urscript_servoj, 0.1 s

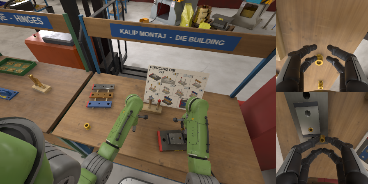R joints -5 -13 50 72 122 137 117, 482 -187 102, 4 -10 -99, 97 25 1, 11, tips 18 -12 146, 18 15 146, -18 7 146, -18 -4 146. L joints -12 -23 57 70 45 -134 71, 432 148 75, -2 10 -100, -98 -19 0, 26, tips 18 21 147, 18 -21 146, -18 -21 147, -18 21 147. Torso joints 837. Base. Camera 108 19 820, 62 16 -76, 25 -97 0
servoj([-0.0922, -0.2232, 0.8693, 1.2611, 2.1248, 2.3968, 2.0426]) # right
rq_move(233) # right
set_thumb([0.018, -0.012, 0.146]) # right
set_index([0.018, 0.015, 0.146]) # right
set_middle([-0.018, 0.007, 0.146]) # right
set_ring([-0.018, -0.004, 0.146]) # right
servoj([-0.2039, -0.4014, 0.9941, 1.2180, 0.7778, -2.3460, 1.2475]) # left
rq_move(202) # left
set_thumb([0.018, 0.021, 0.147]) # left
set_index([0.018, -0.021, 0.146]) # left
set_middle([-0.018, -0.021, 0.147]) # left
set_ring([-0.018, 0.021, 0.147]) # left
set_torso([0.837])
set_base([0.000, 0.000, 0.0000])

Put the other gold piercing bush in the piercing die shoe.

servoj([-0.1926, -0.3384, 0.9221, 1.3449, 2.0646, 2.4795, 2.0793]) # right
rq_move(255) # right
set_thumb([0.018, -0.007, 0.143]) # right
set_index([0.018, 0.006, 0.143]) # right
set_middle([-0.018, -0.002, 0.142]) # right
set_ring([-0.018, 0.005, 0.142]) # right
servoj([-0.2040, -0.4004, 0.9933, 1.2179, 0.7771, -2.3449, 1.2467]) # left
set_index([0.018, -0.022, 0.146]) # left
set_ring([-0.018, 0.020, 0.146]) # left
